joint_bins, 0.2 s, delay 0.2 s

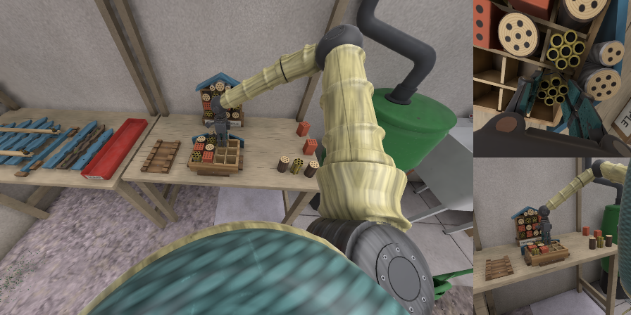R joints 115 38 40 99 -73 -55 -13, 767 -260 96, 0 0 -100, 87 -50 0, 46. Torso joints 712. Head -26 49. Camera 120 -35 736, 58 -29 -76, -44 -90 0

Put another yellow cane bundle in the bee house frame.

128 128 128 128 128 128 129 139 128 128 128
